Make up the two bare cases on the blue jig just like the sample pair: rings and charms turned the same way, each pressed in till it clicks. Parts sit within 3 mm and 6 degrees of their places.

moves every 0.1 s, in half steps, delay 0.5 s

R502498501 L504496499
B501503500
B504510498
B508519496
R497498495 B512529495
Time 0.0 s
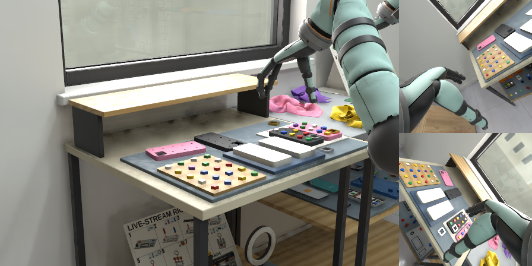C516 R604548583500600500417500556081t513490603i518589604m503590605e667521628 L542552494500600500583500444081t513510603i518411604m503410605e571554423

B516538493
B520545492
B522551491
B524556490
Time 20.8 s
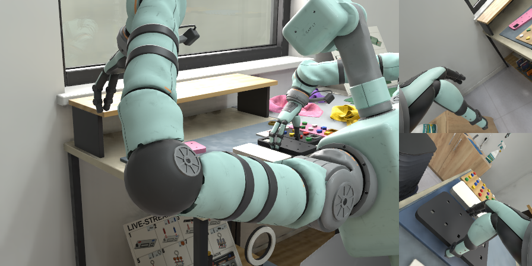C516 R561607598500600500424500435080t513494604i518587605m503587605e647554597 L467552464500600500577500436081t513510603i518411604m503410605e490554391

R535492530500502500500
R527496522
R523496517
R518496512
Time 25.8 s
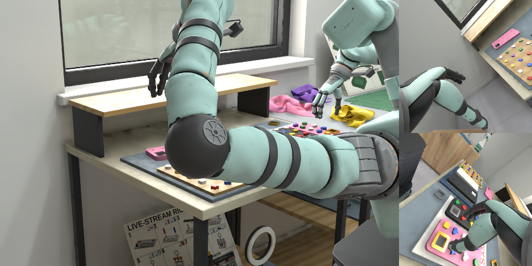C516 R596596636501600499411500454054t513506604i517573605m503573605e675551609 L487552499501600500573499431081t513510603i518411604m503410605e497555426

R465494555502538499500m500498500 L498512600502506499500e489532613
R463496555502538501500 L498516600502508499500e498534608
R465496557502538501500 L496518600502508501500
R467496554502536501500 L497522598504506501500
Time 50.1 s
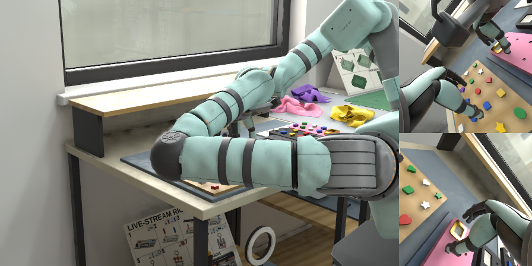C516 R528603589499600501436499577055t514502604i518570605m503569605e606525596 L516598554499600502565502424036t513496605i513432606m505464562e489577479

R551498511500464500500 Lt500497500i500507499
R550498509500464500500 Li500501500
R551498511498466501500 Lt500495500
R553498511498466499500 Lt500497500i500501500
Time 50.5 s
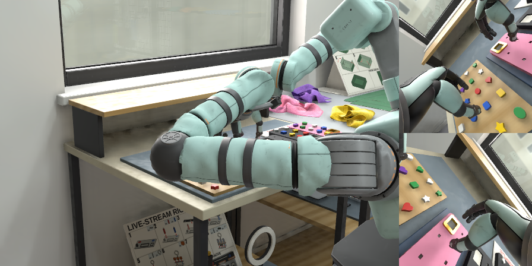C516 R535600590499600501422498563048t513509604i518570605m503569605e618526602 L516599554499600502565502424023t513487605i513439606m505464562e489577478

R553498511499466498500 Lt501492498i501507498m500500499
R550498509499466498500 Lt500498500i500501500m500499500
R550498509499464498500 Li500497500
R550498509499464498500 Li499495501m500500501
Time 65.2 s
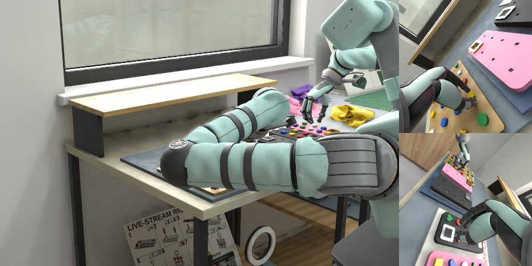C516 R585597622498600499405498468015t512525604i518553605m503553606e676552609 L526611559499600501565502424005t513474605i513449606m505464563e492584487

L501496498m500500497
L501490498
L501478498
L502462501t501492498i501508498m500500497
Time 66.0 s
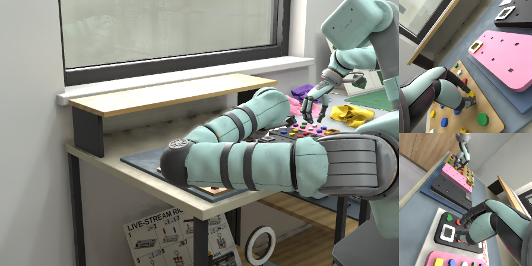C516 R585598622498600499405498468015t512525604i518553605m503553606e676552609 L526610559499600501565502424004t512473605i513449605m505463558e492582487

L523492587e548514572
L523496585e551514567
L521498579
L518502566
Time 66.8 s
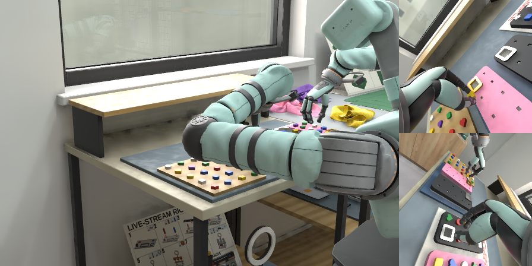C516 R585598622498600499405498468015t512525604i518553605m503553606e676552609 L533601588499600500565501424004t512473605i513450606m505463555e507577511

L501500498
hold
hold
L501502498500498500500t502490497i502510497m500499499
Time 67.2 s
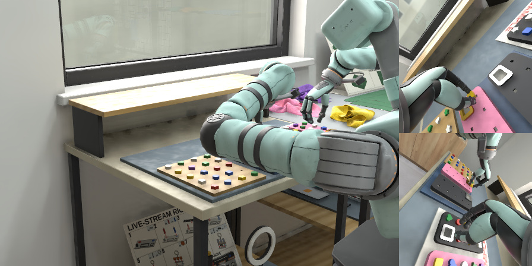C516 R585598622498600499405498468015t512525604i518553605m503553606e676552609 L535603596499600501565501424004t512473605i513450606m505463555e512579516

L499508498500496500500t502488497i502512496m500499498
L499506498t502488496
L501504498
Lm500500499
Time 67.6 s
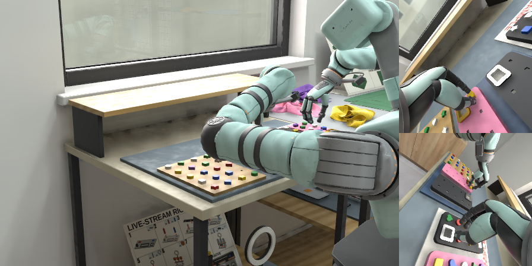C516 R585598622498600499405498468015t512525604i518553605m503553606e676552608 L535604596499600501565502424004t512473605i513450606m505463555e512580516

hold
hold
L499498498
hold
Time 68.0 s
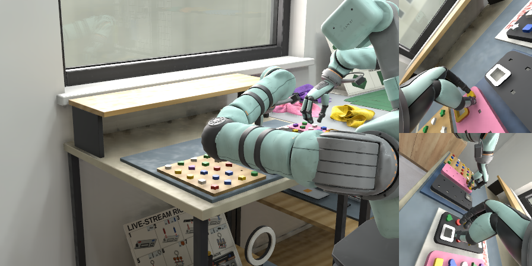C516 R585597622498600500405498468015t512525604i518553605m503553606e676552609 L535605596499600501566502425004t513472605i513450606m505462553e512580516

hold
hold
L501496496
hold
hold
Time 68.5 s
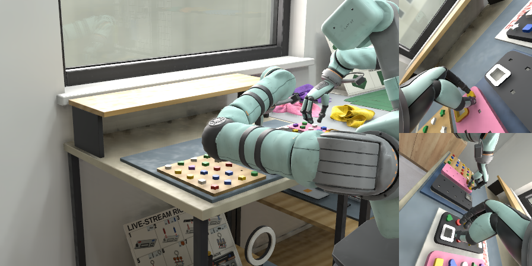C516 R585598622498600499405498468015t512525604i518553605m503553606e676552609 L534605596499600501566502425004t513473604i513450606m506462553e512580516

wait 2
L501498498t501494498i501506498
L501500496t500499500i500501500
L501502496t500501500i500499500
Lt500502500i500498500
Lt500503500i500498500
Lt500504500i499497500
Lt500508500i499492500m500501503
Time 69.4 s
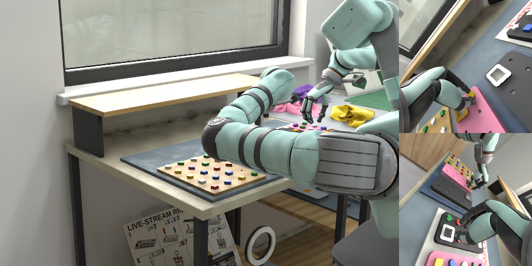C516 R585597622498600499405498468015t512525604i518553605m503553606e676552608 L535605596499600501566502425005t513473604i513450606m506462553e512580516

Lt500508500i500491499m500502504
Lt500509500i500491499m500501506
Li500495500m500500503
Lt500507501i500501501m500500505
Lm500500504
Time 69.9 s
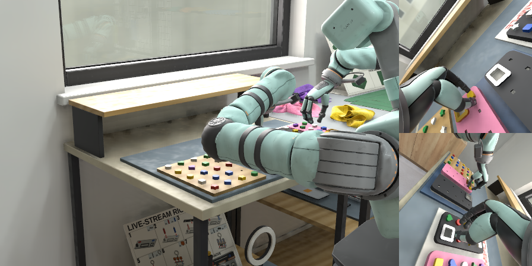C516 R585598622498600499405498468015t512525604i518553605m503553606e676552609 L535605596499600501566502425010t513476604i513446605m506463554e512580516

L500490494500502500500i500503500
L499476490500504500500t499505501
L492470471502512499500t500499501
L482478441502522499500t500495500
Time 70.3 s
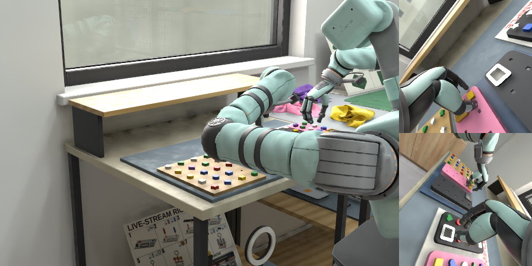C516 R585598622498600499405498468015t512525604i518553605m503553606e676552609 L534606596499600501566502425016t513480603i513439605m506464559e512580516

L473488416500530500500
L470494402498534501500
L469498399498536501500
L469498399498536501500e453536403
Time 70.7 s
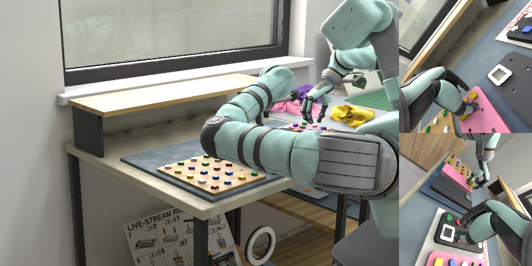C516 R585598622498600499405498468015t512525604i518553605m503553606e676552609 L534602593499600502563502422020t513485605i513442605m506464562e510579513

L469498399498536499500e463536400
L469498399498536499500e470532394
L469500401498536501500e477530392
L470506402498536501500e488530392
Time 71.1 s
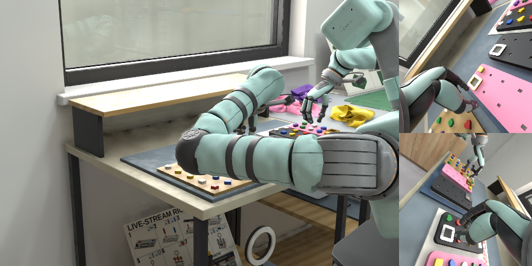C516 R585598622498600499405498468015t512525604i518553605m503553606e676552608 L527601571499600503538503408015t513480605i513442605m506464562e496584495

L473518416498534499500e499536403
L479532437498528499500e509542425
L488536462498518499500e512540453
L495532483498510501500
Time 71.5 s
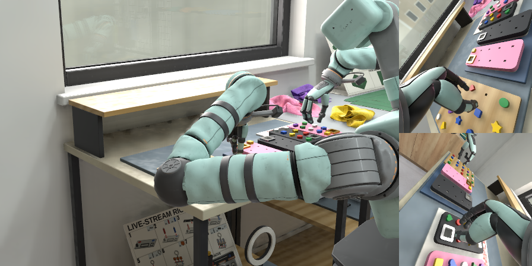C516 R585598622498600499405498468015t512525604i518553605m503553606e676552608 L521601551499600503515503401014t513480605i513442605m506464562e489591471

L498522494
hold
hold
hold
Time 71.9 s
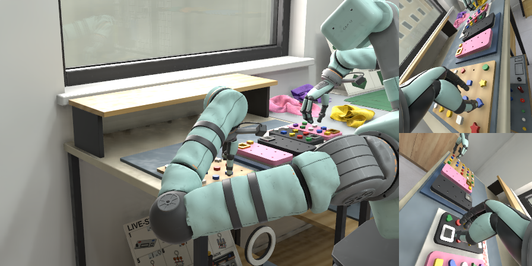C516 R585597622498600499405498468015t512525604i518553605m503553606e676552609 L516608537500600502493502400014t513480605i513442605m506464562e490599454

L504500499t500495500i500505500
L504504501
Lt500495500i500505500
Lt500496500i501505500
L501500498t500495500i501505500
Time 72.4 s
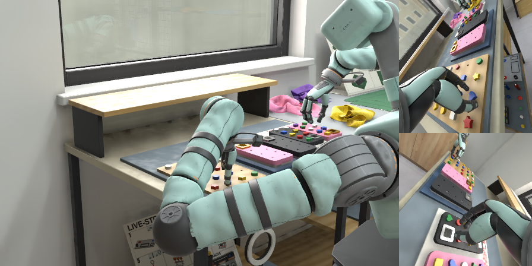C516 R585597622498600499405498468015t512525604i518553605m503553606e676552609 L516611537500600502492502400014t513480605i513442605m506464562e491602452

Lt500497500i501505500
L501500498499500498500t500496499i500503499
Lt501492497i501507497m500500498
Lm500500497
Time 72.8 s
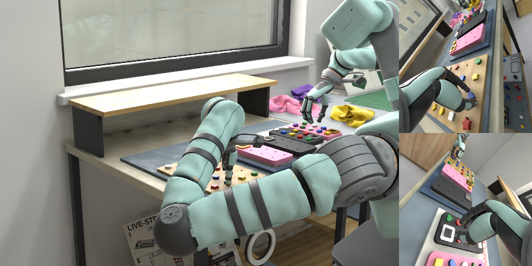C516 R585597622498600499405498468015t512525604i518553605m503553606e676552609 L517611537500600502492502400008t513476605i513447605m506464562e491602453

L500498500t501491498i501508498
L500490500m500500497
L502480499m500500497
L505462503
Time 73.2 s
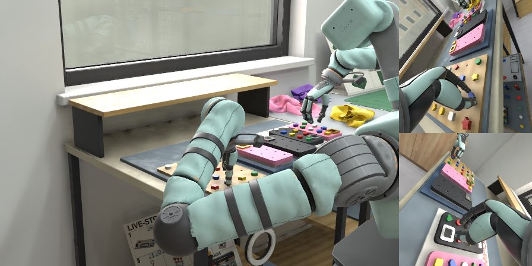C516 R585598622498600499405498468015t512525604i518553605m503553606e676552609 L517611537501600501492501400006t512475605i513449605m506464562e491602453

L508450514
L522456544m500500498e493474568
L534468574e502486599
L541482591e512492608
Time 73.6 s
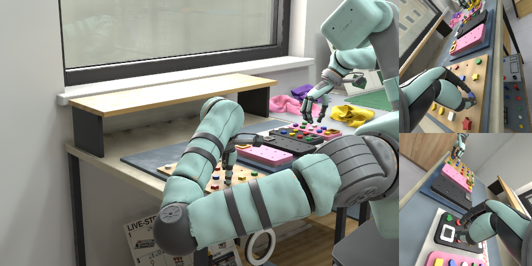C516 R585598622498600499405498468015t512525604i518553605m503553606e676552609 L517610537501600501492501400005t513474605i513449606m506464558e491600453

L544492596t502492498m500499498e524498607
L544496596502498501500e531502601
L546498593e538502597
L544498594e545502591
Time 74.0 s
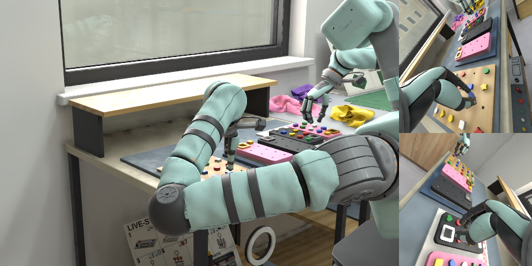C516 R585597622498600500405498468015t512525604i518553605m503553606e676552609 L520602545501600501492501400005t513474605i513449606m506463556e489594467

L541498592e549500584
L538500581e548500572
L532502566
L522510542
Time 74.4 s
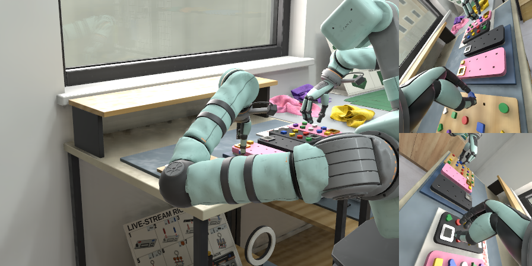C516 R585598622498600500405498468015t512525604i518553605m503553606e676552609 L530600569500600500493500400006t513474605i513449606m506462554e495592490

L510518520
L503512505
L501502498
hold
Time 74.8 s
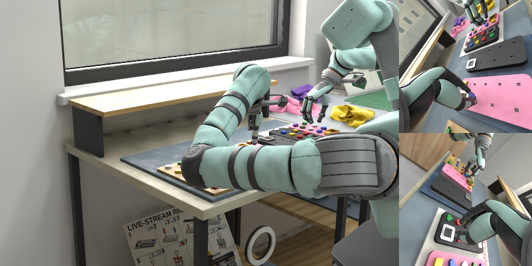C516 R585598622498600499405498468015t512525604i518553605m503553606e676552609 L538601588500600500493500400006t514474605i513449606m506462554e505590506

hold
L499498498
L499498498502502499500
L499500498
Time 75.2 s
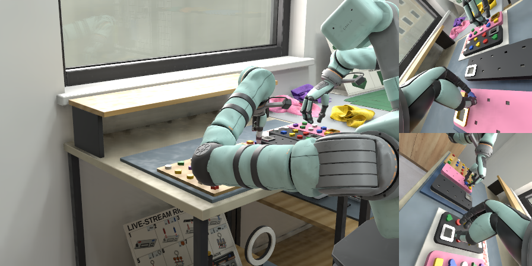C516 R585598622498600499405498468015t512525604i518553605m503553606e676552609 L540604591500600501493502400006t514474605i513449606m506462554e507592508

L499502498
L501502498t500492498
L501504498
L501504498
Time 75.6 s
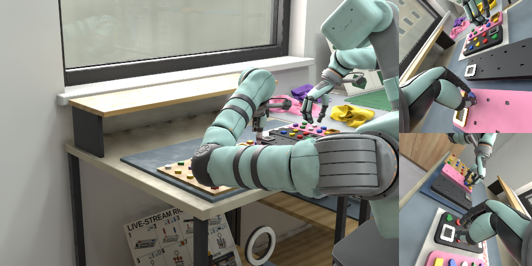C516 R585598622498600499405498468015t512525604i518553605m503553606e676552609 L540604591500600502492502400006t514474605i513449606m506462554e507593508

L499506496
L499506498
L499506498
hold
